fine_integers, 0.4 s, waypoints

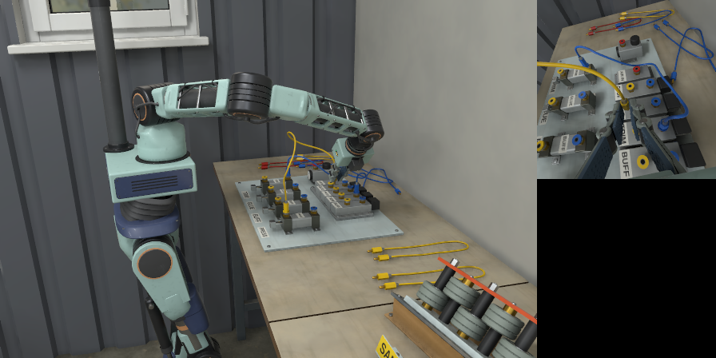R 534 -66 960, 5 71 -70, 100 -7 1, 12. Base. Camera -121 -1340 1454, 31 89 -33, 94 -33 -3
53417,-6613,96001,-18206,-17065,-7702,1250,0,0,0

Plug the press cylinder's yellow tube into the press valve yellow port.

54509,-5312,96089,-18262,-17052,-7758,0,0,1,0
